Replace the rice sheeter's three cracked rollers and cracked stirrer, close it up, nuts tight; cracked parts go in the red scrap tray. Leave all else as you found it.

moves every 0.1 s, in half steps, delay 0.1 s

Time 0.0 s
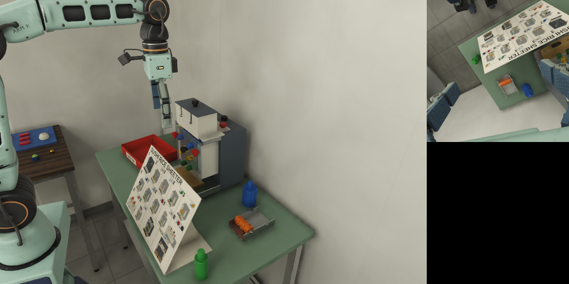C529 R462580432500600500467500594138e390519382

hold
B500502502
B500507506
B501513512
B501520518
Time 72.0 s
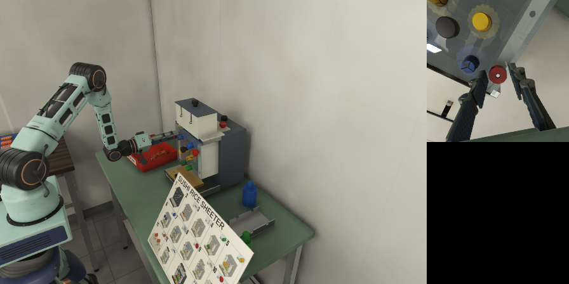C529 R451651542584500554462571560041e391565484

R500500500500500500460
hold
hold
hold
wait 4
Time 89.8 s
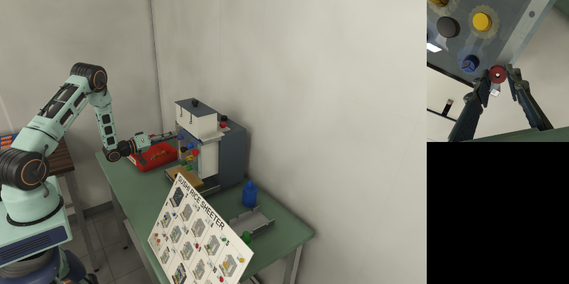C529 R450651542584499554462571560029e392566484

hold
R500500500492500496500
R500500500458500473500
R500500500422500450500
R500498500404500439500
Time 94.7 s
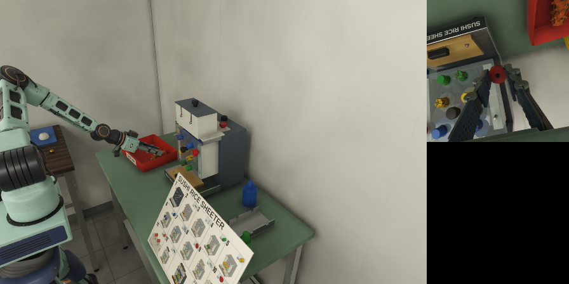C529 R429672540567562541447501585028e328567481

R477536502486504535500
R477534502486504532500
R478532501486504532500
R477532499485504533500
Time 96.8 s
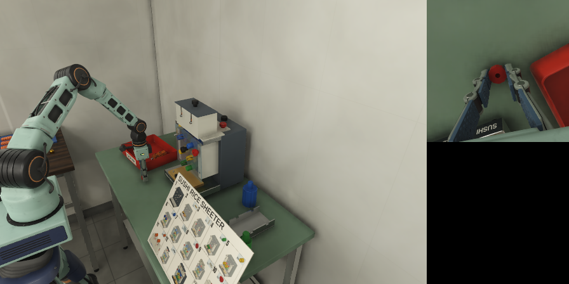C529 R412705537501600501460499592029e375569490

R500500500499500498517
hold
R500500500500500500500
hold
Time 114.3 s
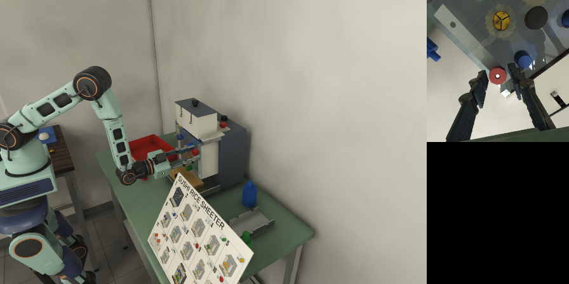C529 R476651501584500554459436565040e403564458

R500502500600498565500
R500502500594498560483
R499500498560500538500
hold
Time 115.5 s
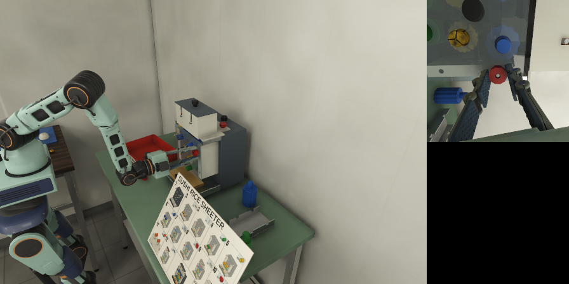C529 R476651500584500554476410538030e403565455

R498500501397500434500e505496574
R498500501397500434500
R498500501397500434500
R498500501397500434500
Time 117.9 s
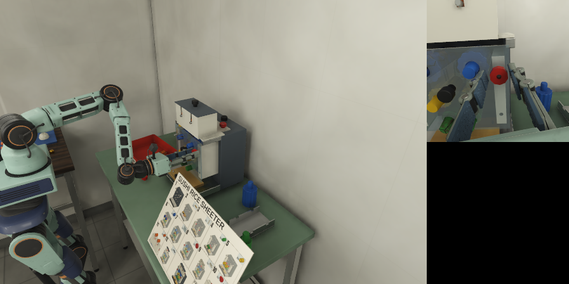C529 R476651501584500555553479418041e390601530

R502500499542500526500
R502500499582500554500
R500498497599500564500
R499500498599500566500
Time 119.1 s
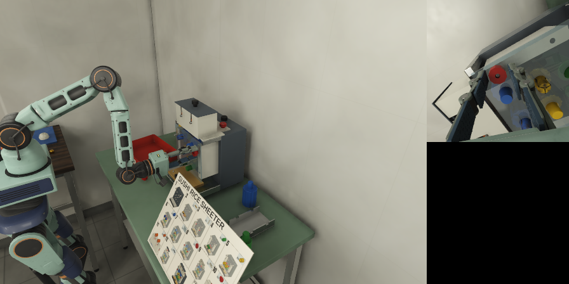C529 R476651501584500554475589539041e403568488

R500500500597500565500
R500500500601500567500
R499500498600498565500
R499500498599498564500
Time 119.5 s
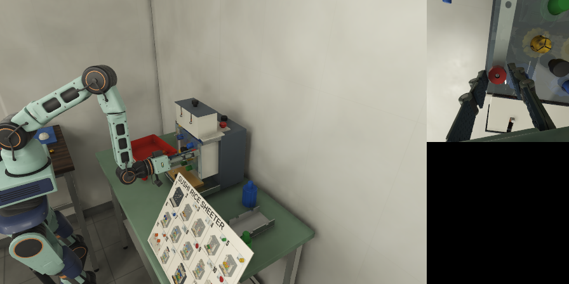C529 R476651501584500554447520583041e404565473

R502500499600500565500
R500502500600500565500
R500502500600498565500
R499502498599498564500e494504442
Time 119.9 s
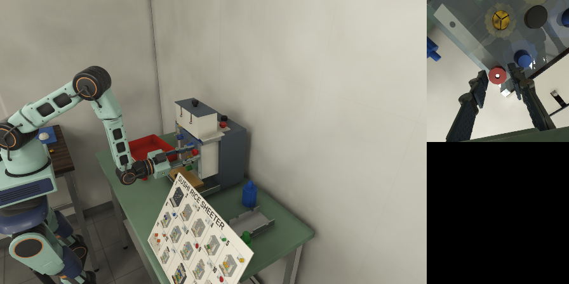C529 R476651501584500554459436565041e403565458

R499500498600498565500
R498500501592500561482
R500500500558500539500
R500500500
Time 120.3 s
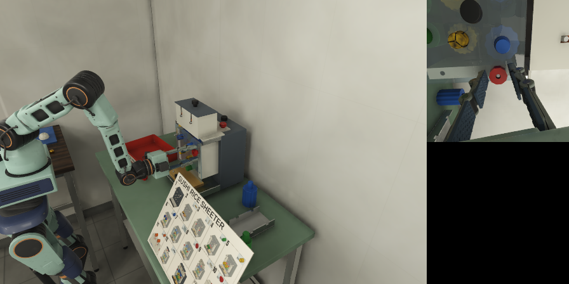C529 R476651501584501554494401510040e402566448

hold
hold
R500500500500500500500
R500500500494500495500
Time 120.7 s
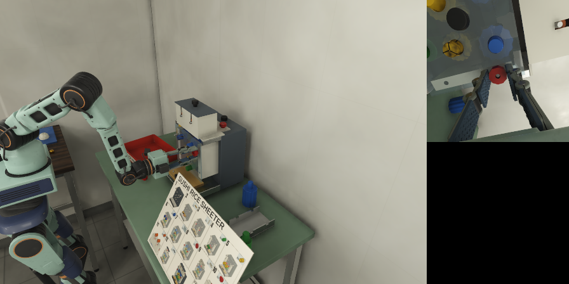C529 R476651500584501554500400501030e402566447

R500502500458500474500
R500500500420500449500
R500500500404500437500
R500500500400498435500
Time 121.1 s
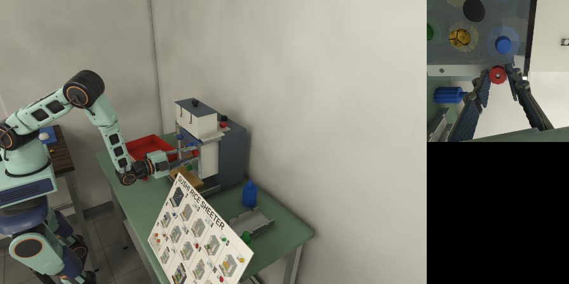C529 R476651500584501554476411539030e403565455

R500500500398498436500
R500500500400500435500
R500500500400500435500e503504572
R498500501400500435500
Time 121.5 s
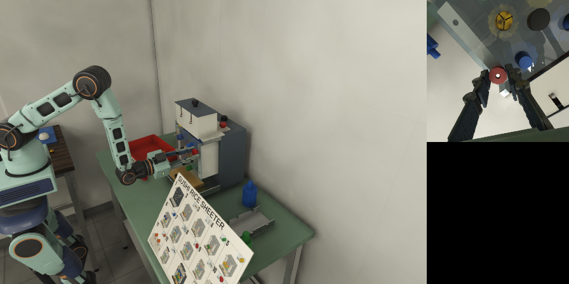C529 R476651500584501554449469580030e404564465

R500500503400500435500
R500498503400498435500
R500498503401498436500
R500498503400500435500
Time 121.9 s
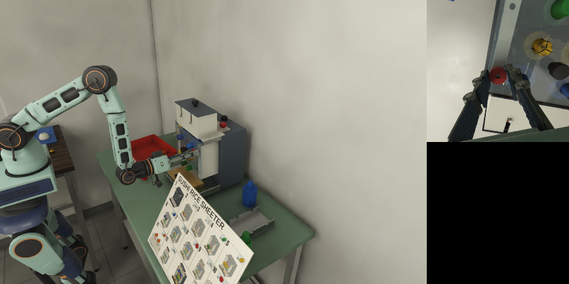C529 R476651500584500554458564564030e403567484

R500498503400500435500
R500498503400498435500
R500498503400498435500e488538581
R500498503400500435500
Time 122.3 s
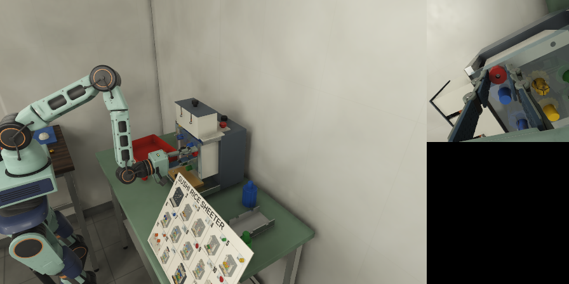C529 R476651500584500554500600499030e401573501

R500500503399500433500
R500500503401500436500
R500500503401500436500
R500500503400498435500
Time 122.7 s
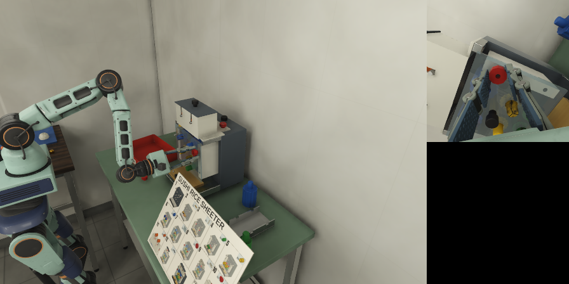C529 R476651500584501554542562433030e397585517

R500500503399498433500
R500500503408498439510
R500498503443498463500
R500500503479498485500
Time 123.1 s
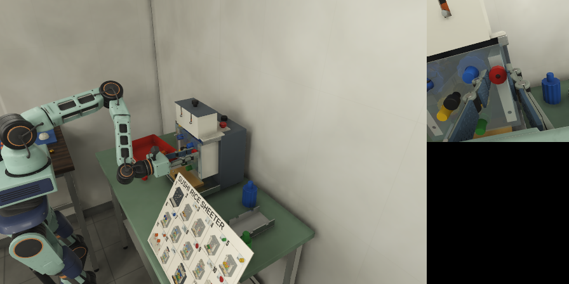C529 R476651501584500555554483417036e390600530

hold
R500504497508500504500
R499502498543502528500
R499502498581502552500
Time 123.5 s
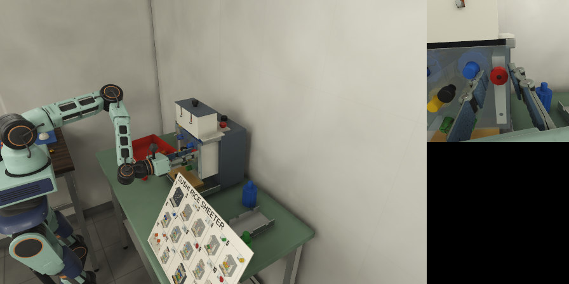C529 R476651501584500555554485417041e392598528

R500500497597500565500
R502500499599498566500
R500500500597498565500
R500500500600500565500
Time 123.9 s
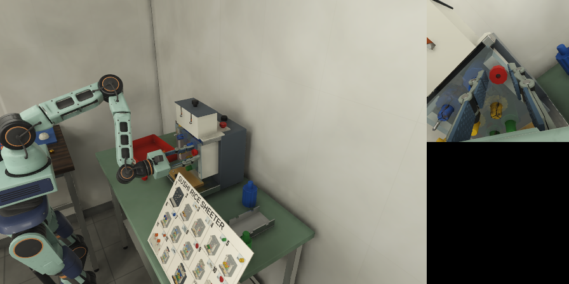C529 R476651501584500554541564436041e398582513

R500500500601500567500
R500500500600498565500
R500500500597498565500
R500500500599498566500
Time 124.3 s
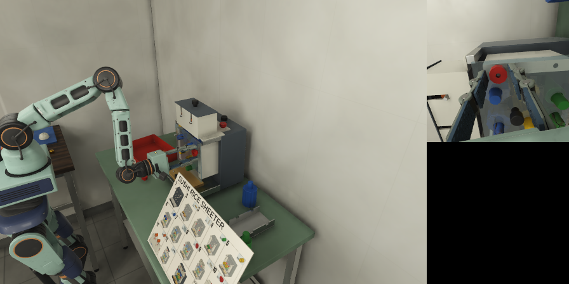C529 R476651501584500554505600493041e402574501

R499500498599500566500
R499500498600500565500
R500500500600498565500
R502500499600498565500
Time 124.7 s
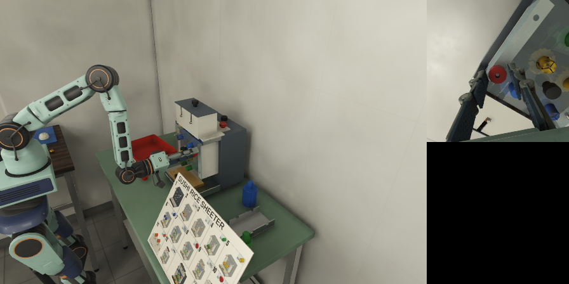C529 R476651501584500554461569561041e404567484

R500502497600500565500
R499500498600500565500
R500500500600498565500
R500500500600498565500
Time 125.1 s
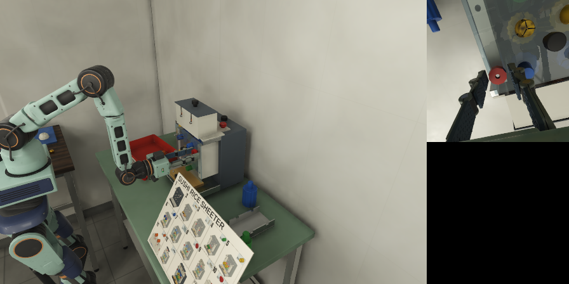C529 R476651500584500554448476582041e404564465

R500502500600500565500
R497502500600500565500
R497500500600498565500e493508440
R500500500594498560500
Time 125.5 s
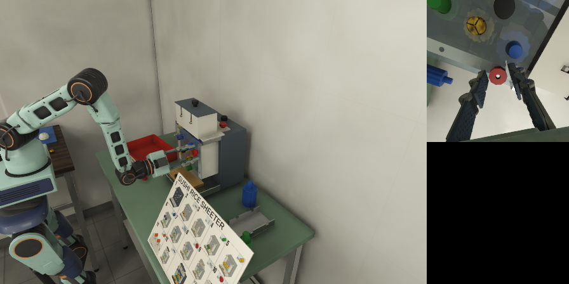C529 R476652500584501554478409535041e403565451

R502500499557500537500
R500500500519500513500
hold
hold
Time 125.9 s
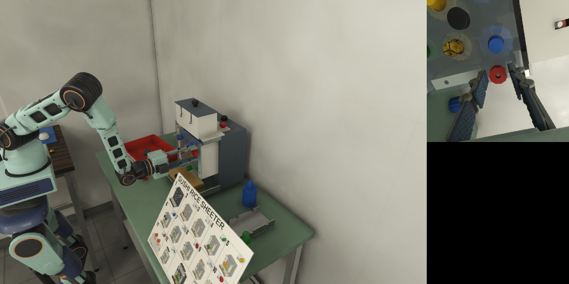C529 R476651501584501554500400501041e402566446

R502500499500500500482
hold
R500500500
hold
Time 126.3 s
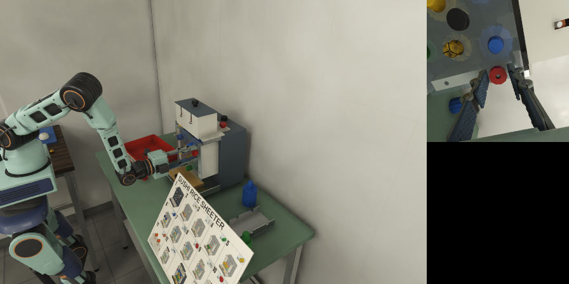C529 R476651500584501554500400501031e402566446

hold
hold
R499502498494500495500
R499502498461500474500
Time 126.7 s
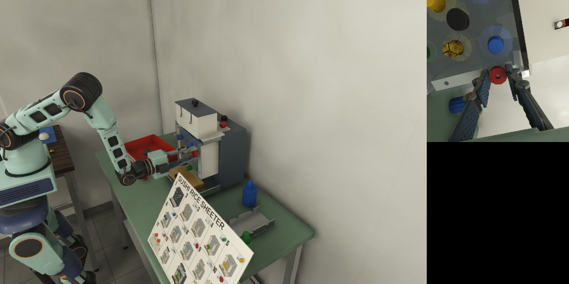C529 R476651500584500554500400501030e402566446

R499502498426500453500
R500500500410500442500
R500500500409500440500
R500500500407500442500
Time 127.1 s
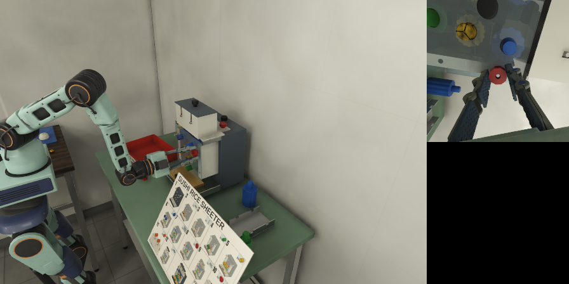C529 R476651500584500554472414543030e403565454

R500500500406500440500
R500500500406498440500
R498500501409500440500e501502566
R498498501409500440500
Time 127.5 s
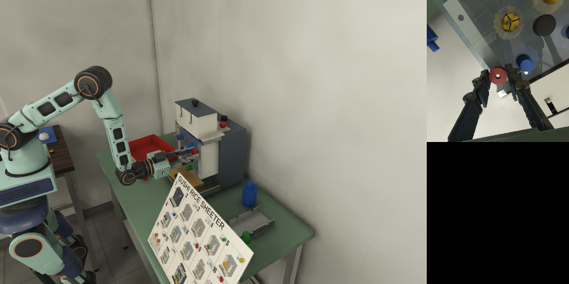C529 R476651500584500554447479582030e404564467

R498498501407498442500
R498498501407498442500
R498498501409498440500
R498498501409498440500
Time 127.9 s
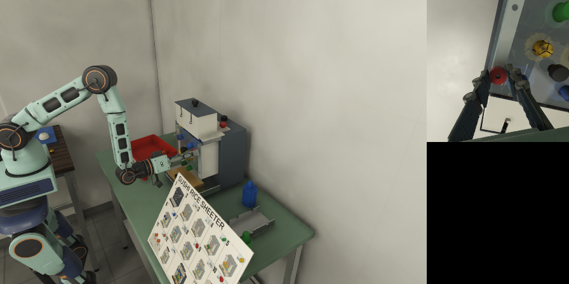C529 R476651500584501554459565564030e404567484

R498498501408500439500
R497498502409500440500e492528573
R497498502406500440500
R497500502409500440500
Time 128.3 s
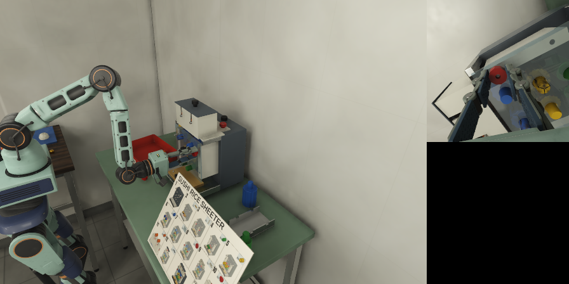C529 R476651500584500554498600503030e402572499

R497500502409498440500
R497500502409498440500
R497500502409500440500
R497500502409500440500
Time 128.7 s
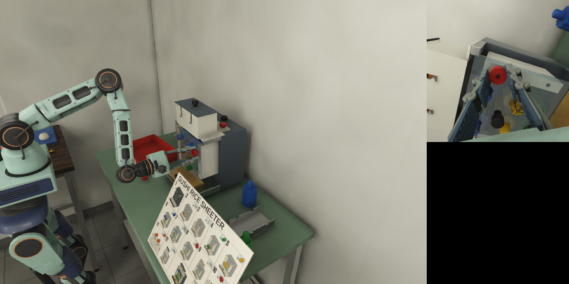C529 R476651500584500554538571441030e398582514

R498500504409498440500
R498500504406498440500
R498500504410498442500
R497500502432498455500
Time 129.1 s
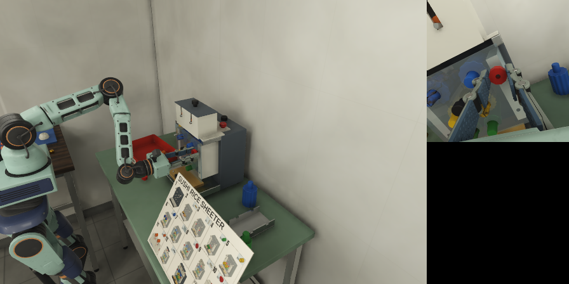C529 R476651500584501554554497416030e391597528

R496500501455498469500
R496500501467500475500
R496500501470500480500
R496500501482500489500
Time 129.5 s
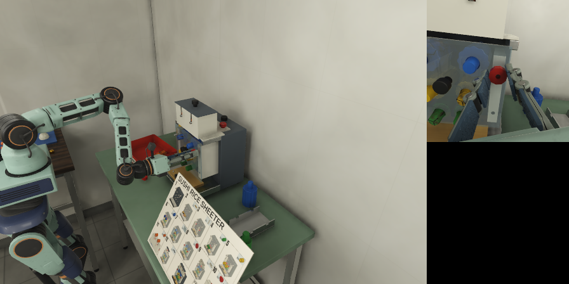C529 R476651500584500554549456424030e388606533

hold
hold
hold
R493502498500500500504
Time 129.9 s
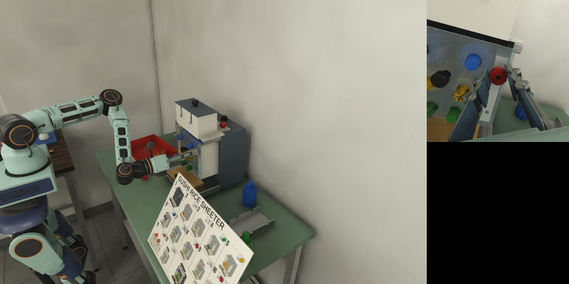C529 R475651500584500554547450427030e387607533

R487502492
R477502485502500503500
R470504480505504506500
R472508479507512510500e495478504
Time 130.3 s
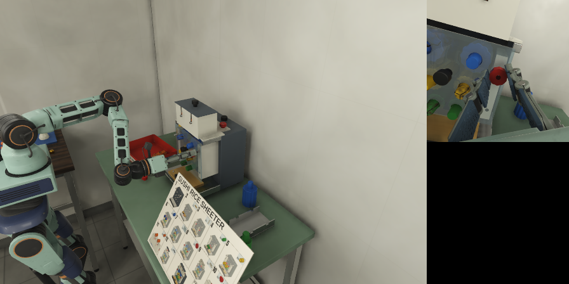C529 R472651498584501554547451427030e387607533

R477512479509518516500
R484516482512524523500
R487518485513528528500
R489520486513530528500
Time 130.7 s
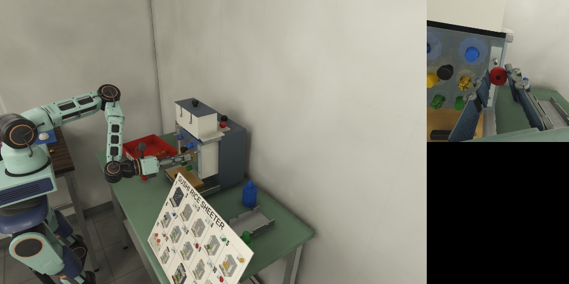C529 R468653495590507544543461418030e385601535

R491522487513530528500
R492524486513532528500
R491524484511532529500
R490524483511530529500
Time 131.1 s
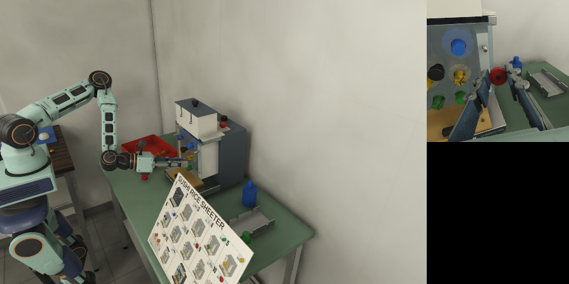C529 R466658492595522524529477407030e376587539

R490526483511530529500
R491526482510530527500
R490526480510532527500
R489526478509530528500
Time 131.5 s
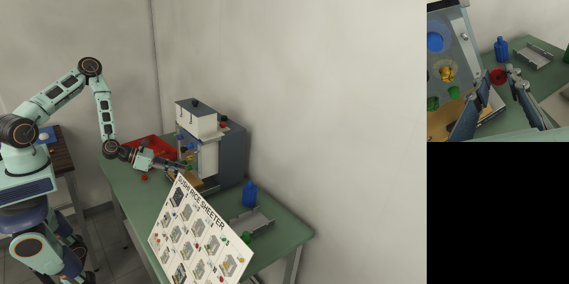C529 R463664487591542503508490401030e368570537

R489528476509530528500
R490528473511530529500
R487528472511530529500
R485528469511528529500
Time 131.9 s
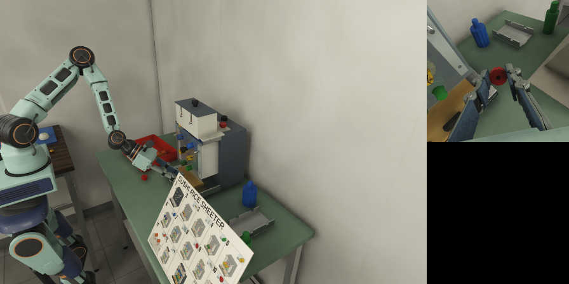C529 R461670482579560488487498401030e368559530

R482528466511528529500
R480528463513528531500
R477528462514526529500
R473526463514526529500
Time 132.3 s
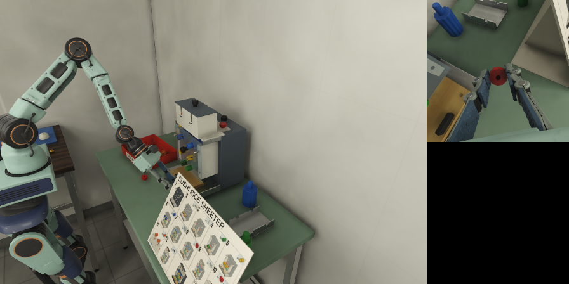C529 R457676474560577479466501406030e374549516

R470526463517526530500
R466528461517524530500
R463528460519524529500
R460530462520524530500
